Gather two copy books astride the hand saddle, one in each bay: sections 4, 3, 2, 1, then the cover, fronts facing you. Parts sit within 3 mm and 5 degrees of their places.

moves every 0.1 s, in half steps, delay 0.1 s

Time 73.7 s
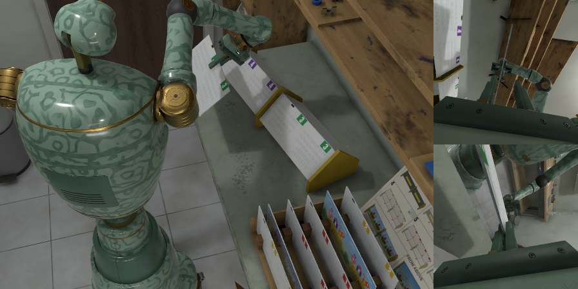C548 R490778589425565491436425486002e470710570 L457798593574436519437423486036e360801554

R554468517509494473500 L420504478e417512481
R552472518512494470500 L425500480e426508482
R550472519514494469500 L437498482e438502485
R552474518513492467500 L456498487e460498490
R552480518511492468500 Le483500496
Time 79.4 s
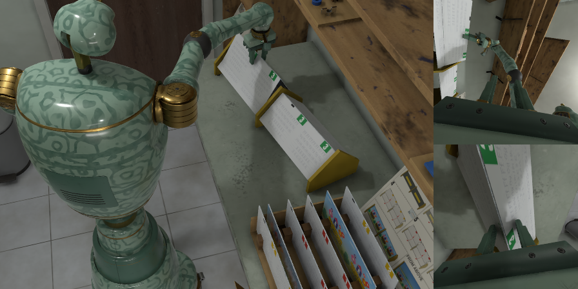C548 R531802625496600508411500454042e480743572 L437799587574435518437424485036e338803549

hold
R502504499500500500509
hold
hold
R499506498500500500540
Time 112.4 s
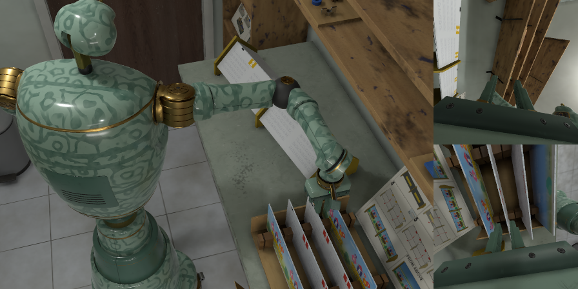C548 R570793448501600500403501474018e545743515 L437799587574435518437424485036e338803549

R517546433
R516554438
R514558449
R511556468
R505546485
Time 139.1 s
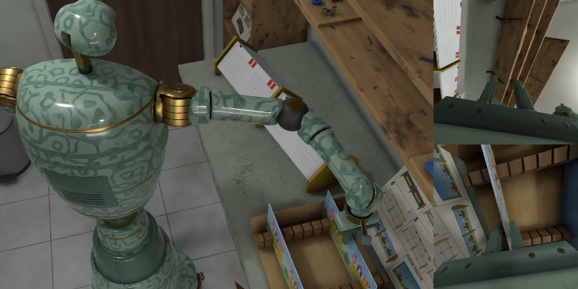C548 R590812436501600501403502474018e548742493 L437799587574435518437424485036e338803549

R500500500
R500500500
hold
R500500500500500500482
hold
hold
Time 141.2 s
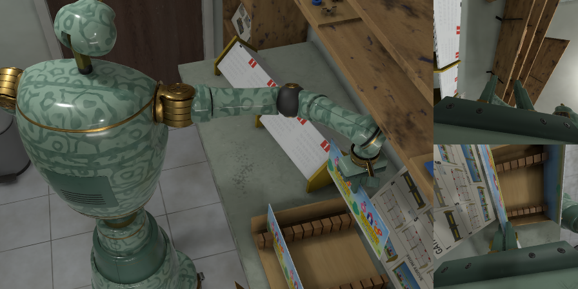C548 R589768452506600501405506471002e547738507 L437799587574435518437424485036e338803549

R496500609504492494500e474502592
R494502610502494495500e464496596
R494502612502494495500
R496500609504492494500
R496500609504492494500
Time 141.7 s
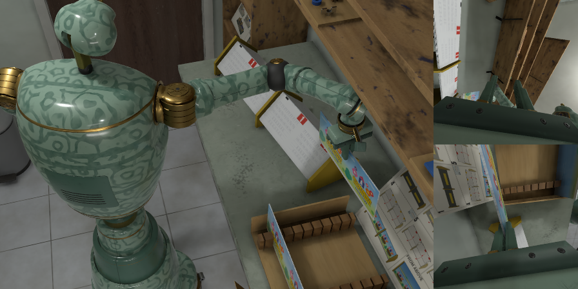C548 R588768481512599504407512465002e539738532 L437799587574435518437424485036e338803549

R496502609504494494500
R496502609502494495500
R496502609502492495500e448510559
R496500609503492492500
R496500609503492492500
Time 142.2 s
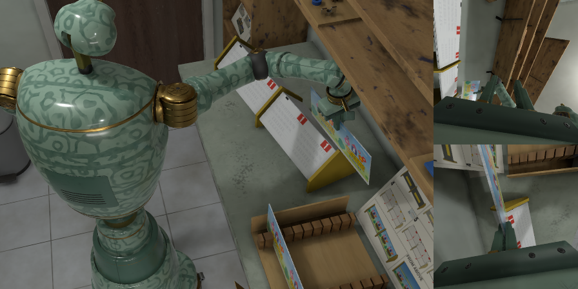C548 R586769510517598507410518460002e526742549 L437799587574435518437424485036e338803549

R496502605504494494500e451520539
R498500587502494495500e459506531
R498500565502496495500
R499498535
hold
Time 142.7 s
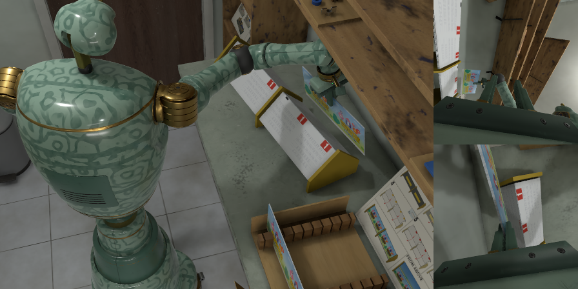C548 R585770535522597510414524455002e515746559 L437799588574435518437424485036e338803549

hold
R499500498
R496500501500498500509
R487498516
R478498532
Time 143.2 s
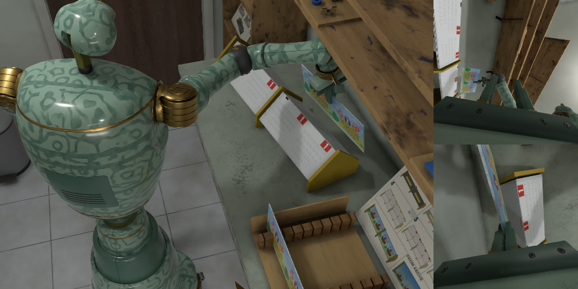C548 R585770537522597511414524455002e514747559 L437799587574435518437424485036e338803549

R467498552501500502500
R461500560
R468510551501500502500
R478524532
R484538513500500504500
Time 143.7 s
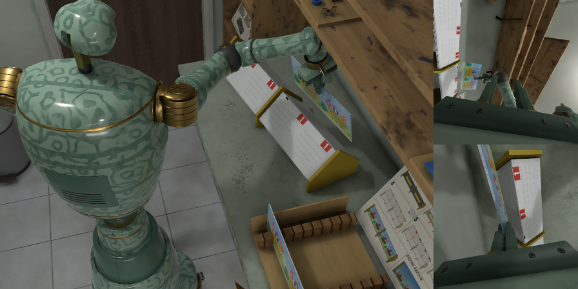C548 R577771549521597511414524455003e504749564 L437799588574435518437424485036e338803549

R485542500497500508500
R484534491497500508500
R479520489498500505500
R473510485
R468504485
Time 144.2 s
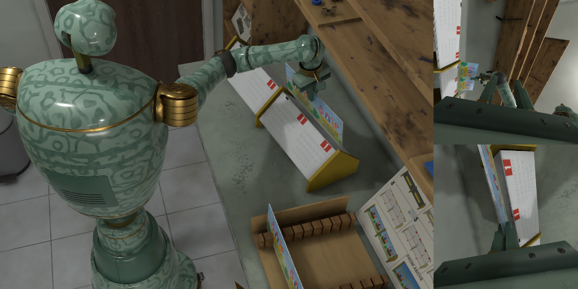C548 R572780549516598509413519455003e501755564 L437799587574435518437424485036e338803549

R468504485499500503500
R473506485498500505500
R480510488494500511509
R488512492491500516509
R504520499489500521509
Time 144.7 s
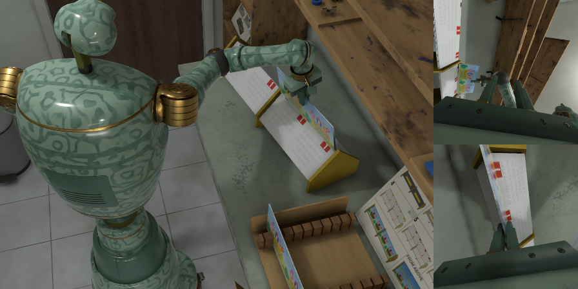C548 R566781546516598509413518454007e496755566 L437799588574435518437424485036e338803549

R520526507488500524509
R526530511491500516509
R527530513496500506509
R521538511499498503509
R516550509499498503509
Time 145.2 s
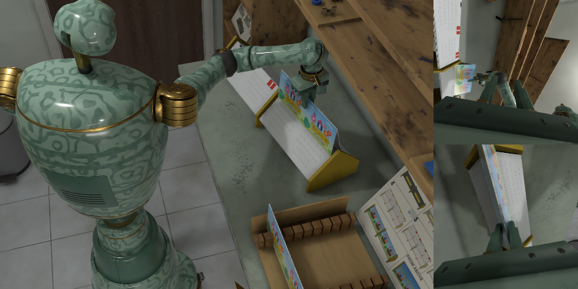C548 R570786548503600502411504454015e502754564 L437799587574435518437424485036e338803549

R513560506500500504509
R510566505500500504509
R506560504499498503509
R504550505500498500509
R503536503500498500509
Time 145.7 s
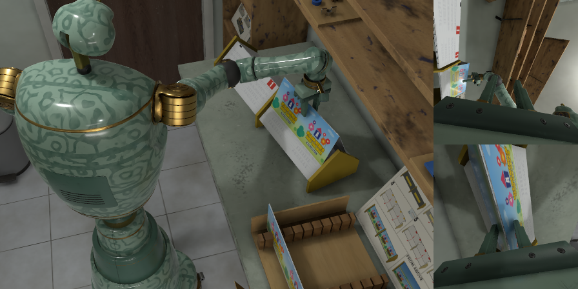C548 R572796549500600501411501454035e504762560 L437799587574435518437424485036e338803549

R503522501500498500509
R503514501500498500509
R501508502500498500509
R500504500500498500509
R500504500502500499540
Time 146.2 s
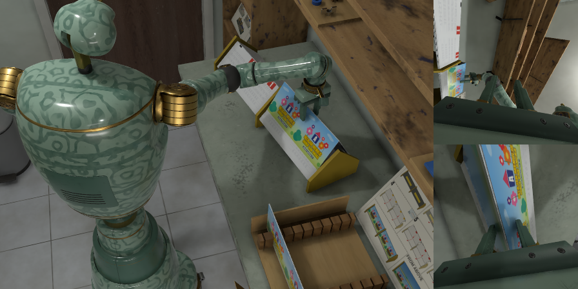C548 R572800549500600501411500454043e504765559 L437799587574435518437424485036e338803549

R500510500500500500540
R502508499500498500537
R501484497
R503456492500500500500
R512438471
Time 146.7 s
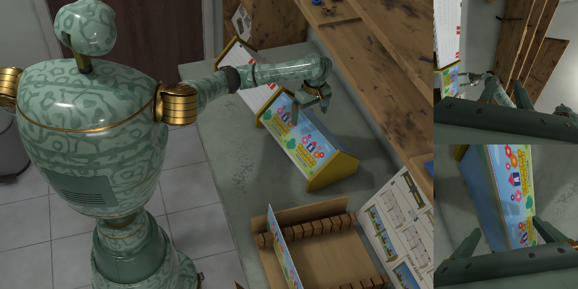C548 R572801549500600501412501453110e504765559 L437799587574435518437424485036e338803549

R524436447
R537450425
R540470416
R535484426498500501500
R526488445
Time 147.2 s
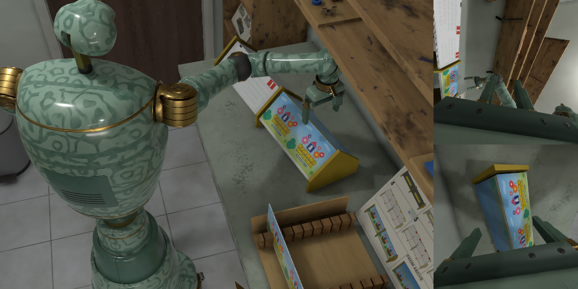C548 R580787535500600501412501453110e514752557 L437799587574435518437424485036e338803549

R514494471
R505498490
hold
hold
R487500477500502500460
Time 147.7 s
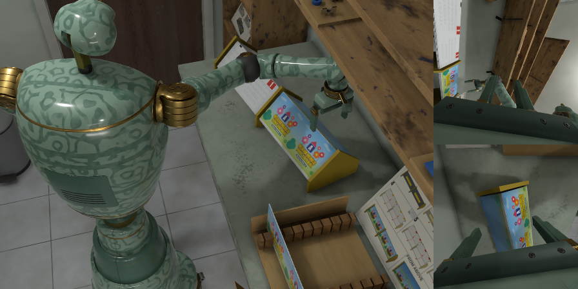C548 R584786527500600500412500453110e520750554 L437799587574435518437424485036e338803549

R473502453503504501460
R460506430503506501460
R450508412503506501460e509496494
R448508405503508501463e513494490
R447506403501508504500e523488482
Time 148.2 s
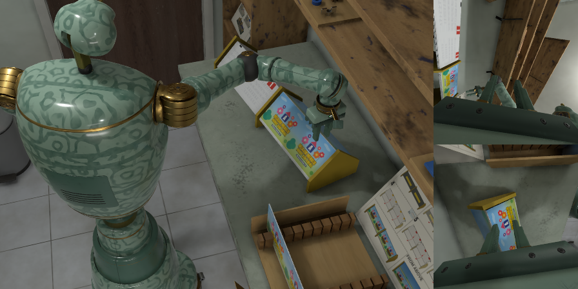C548 R575787511500600503410501457018e520749554 L437799587574435518437424485036e338803549

R444506402501508504500
R445508403503506501500
R446508401503508501500
R446508401501508504500
R446508401501508504500
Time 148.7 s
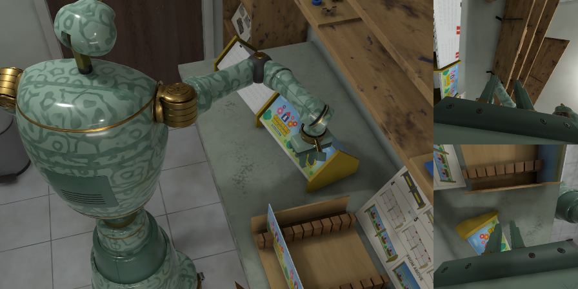C548 R561789485500600505407502464018e528745547 L437799587574435518437424485036e338803549

R448506405503506501500
R447506403503508501500
R447506403503508501500
R447508403501508502500e540492411
R450508406501506502500e533500410
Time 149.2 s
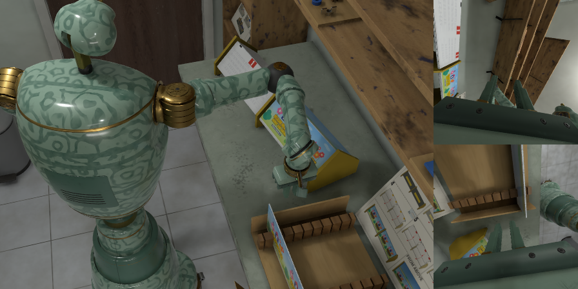C548 R548791459499600508404502471018e541739528 L437799587574435518437424485036e338803549

R459504422501506502500e524498420
R468502440
R483502468500502500500
R494500490
hold
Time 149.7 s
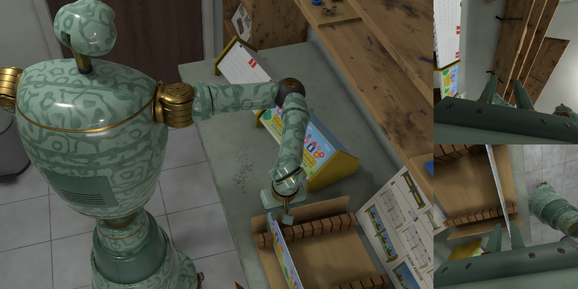C548 R539792443499600510403501474018e547738510 L437799587574435518437424485036e338803549

hold
R506512478
R514526454
R518538435499500498500
R520544430
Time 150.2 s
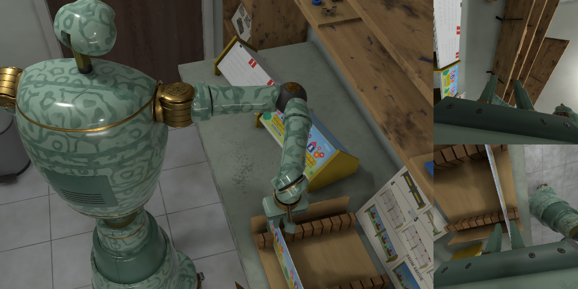C548 R541796437499600510403501474018e548738505 L437799587574435518437424485036e338803549

R519552433
R516556442497502499500
R511556463
R507548484497500497500
R502530495
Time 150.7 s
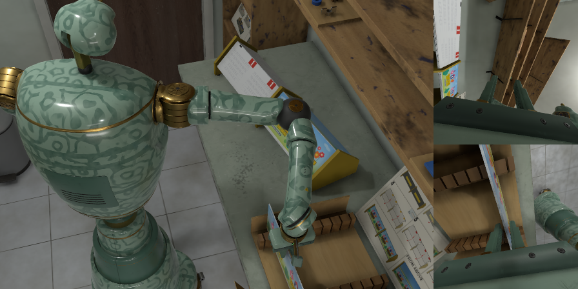C548 R546810423500600510403502475018e548737489 L437799587574435518437424485036e338803549

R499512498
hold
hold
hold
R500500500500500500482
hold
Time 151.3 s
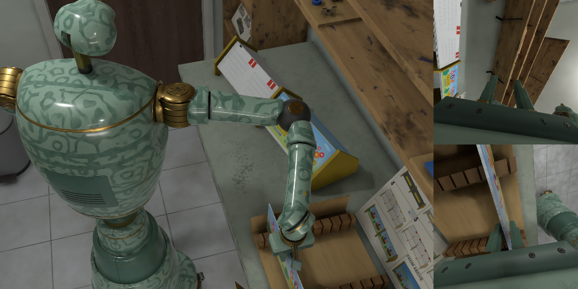C548 R546812423501600508403503475018e548737487 L437799587574435518437424485036e338803549

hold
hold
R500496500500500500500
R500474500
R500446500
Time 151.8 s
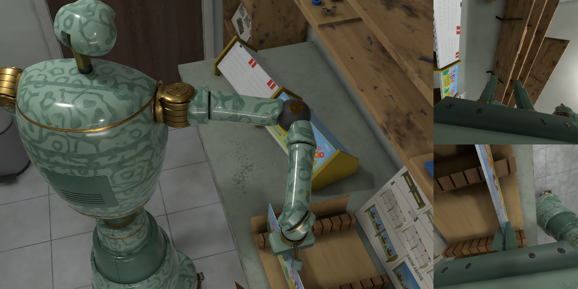C548 R546812423500600508403502475002e548737488 L437799587574435518437424485036e338803549

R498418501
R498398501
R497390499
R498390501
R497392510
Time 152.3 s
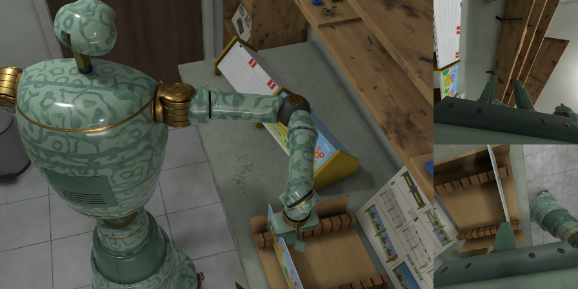C548 R545788423500600507403502474000e548737491 L437799587574435518437424485036e338803549

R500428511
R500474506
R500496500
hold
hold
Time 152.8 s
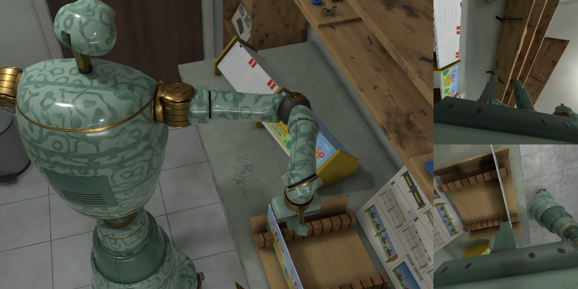C548 R545776425500600508403502474000e548735491 L437799587574435518437424485036e338803549

R500502500500500500518
R500522500
R499544498
R500564496
R500576496
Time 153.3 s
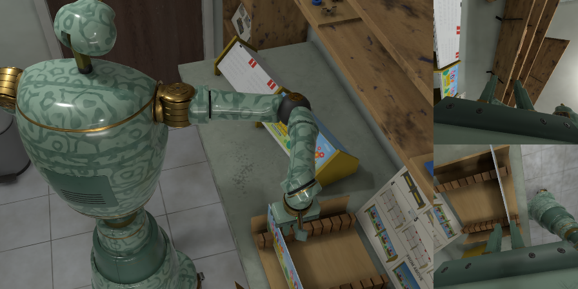C548 R545782424500600508403502474018e548736491 L437799587574435518437424485036e338803549

R500582496500500500500
R500582496
R501580497
R499576498
R499562498
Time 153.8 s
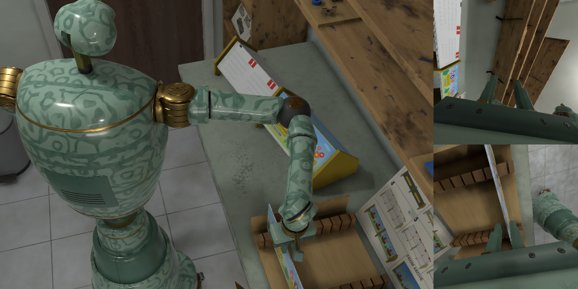C548 R546804423500600509403502475018e548737490 L437799587574435518437424485036e338803549

R500548500
R500526500
R500510500
hold
hold
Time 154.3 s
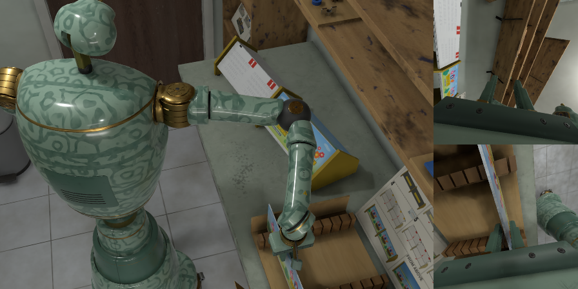C548 R546812423500600509403502475018e548737487 L437799587574435518437424485036e338803549

hold
R499500498500500500482
hold
hold
hold
R500486500
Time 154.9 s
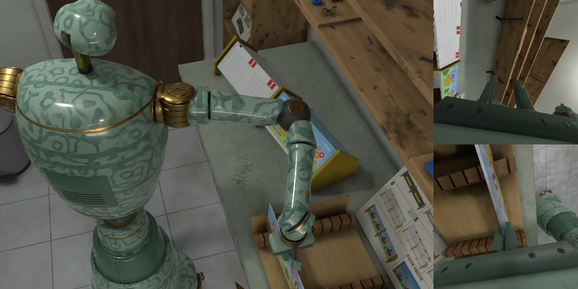C548 R545813423500600508403502475002e548737487 L437799587574435518437424485036e338803549

R500460500
R498432501
R498408501
R497392499
R499388498
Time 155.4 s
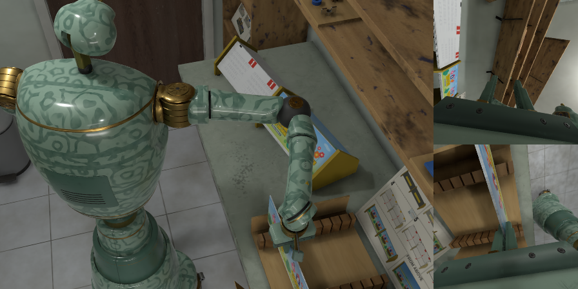C548 R545800423500600508403502475002e548737490 L437799587574435518437424485036e338803549

R500390504503500501500
R498392516
R498408539502498499500
R500434571503498497500
R499464597503498497500
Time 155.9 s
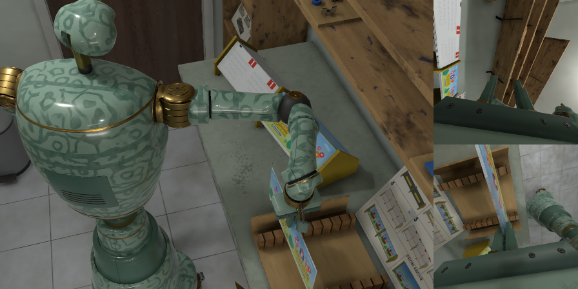C548 R545772427500600508403502474002e548734493 L437799587574435518437424485036e338803549

R500486610503496497500e492486604
R501498611503494497500e482480608
R501500611e472478610
R501500611504496499500
R501500611503496497500
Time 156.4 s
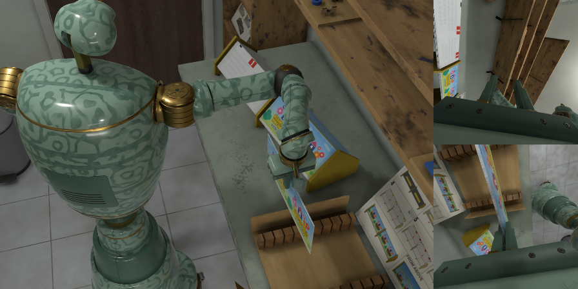C548 R545767455503600509404506471002e545731519 L437799587574435518437424485036e338803549

R501500611503496497500
R501500611503496497500e435494603
R501500613503496497500
R501500611503496497500
R501500611503496497500e413506584
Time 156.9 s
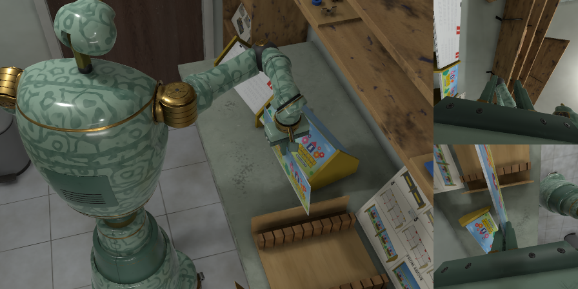C548 R545768485507599511406510468002e529732547 L437799587574435518437424485036e338802549

R501500611503496497500e405498576
R501500613503494497500e400504569
R500500610e403506555
R503500611503496497500e406516545
R503498611502496495500e409518536
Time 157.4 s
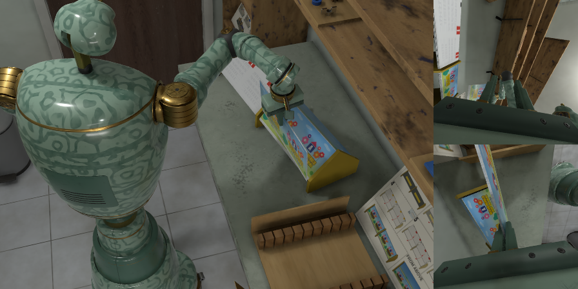C548 R545769515509599513407513465002e504734566 L437799587574435518437424485036e338803549

R503500613502496495500e410516529
R501500613502496495500e421518518
R503500611502496495500e433526511
R503500611503494497500e443526507
R503500611503494497500e454526503
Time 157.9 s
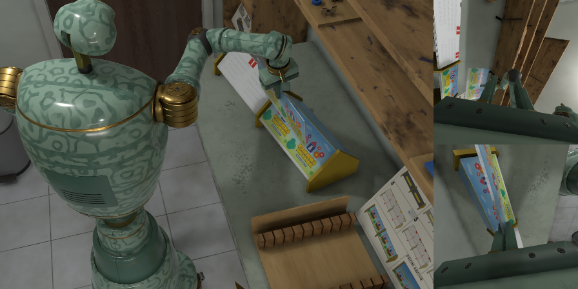C548 R545769544512598514409517462002e482740572 L437799587574435518437424485036e338803549

R503498613502496495500
R501500613502496495500
R501500613503496497500e484528498
R504500614505496496500e494524496
R504498614504496494500e500522496
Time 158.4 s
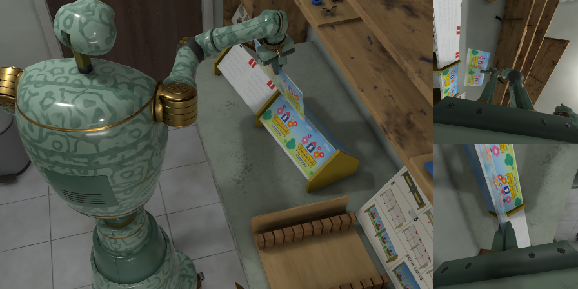C548 R545770574514598516411519458002e474748572 L437799587574435518437424485036e338803549

R503498613504496494500e511516496
R503498611504496494500
R503500600503496497500
R500502577503496497500e523504498
R501500551e509492501
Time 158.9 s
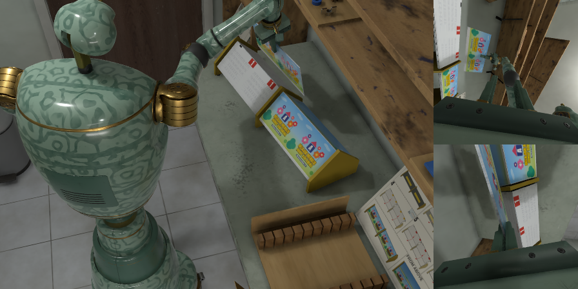C548 R545770603517597517413523456002e478753571 L437799588574435518437424485036e338803549

R501498523
hold
hold
R500498500
R494498511500500500509
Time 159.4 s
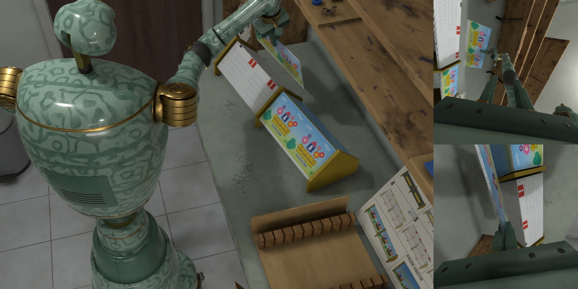C548 R545770609517597519414524455002e480752571 L437799587574435518437424485036e338803549

R482498531
R470500550501498502500
R462502567
R462508567501500502500
R469520553
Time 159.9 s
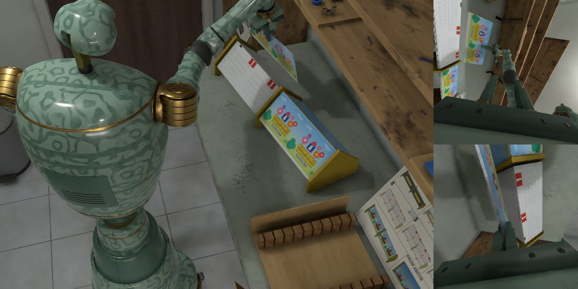C548 R539771619516597518414523455003e480751571 L437799587574435518437424485036e338803549

R478534530501500504500
R484544508498500507500
R485540495497500508500
R483526489498500505500
R475514486499500503500
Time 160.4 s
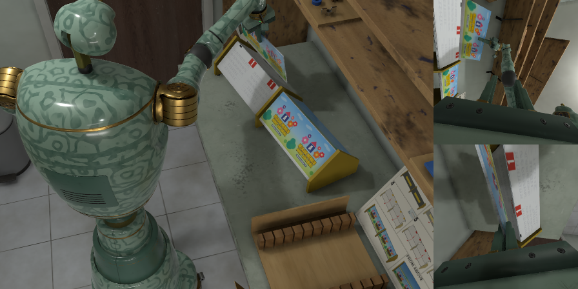C548 R533780626512598517413519455003e480754570 L437799587574435518437424485036e338803549

R469506482
R469502482498500501500
R471504486497500503500
R476510488497500508509
R482512492492500514509
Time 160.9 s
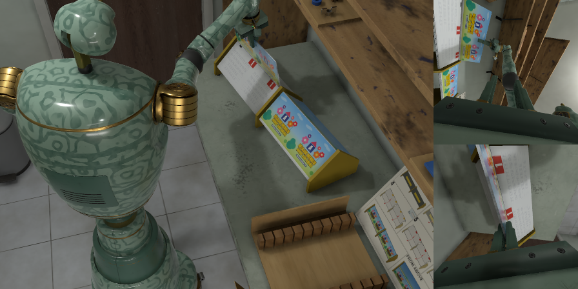C548 R527782622512598517413518455005e472758570 L437799587574435518437424485036e338803549

R495518498490500519509
R512526508488500524509
R522532513489500521509
R527530513495500510509
R521534511500500504509
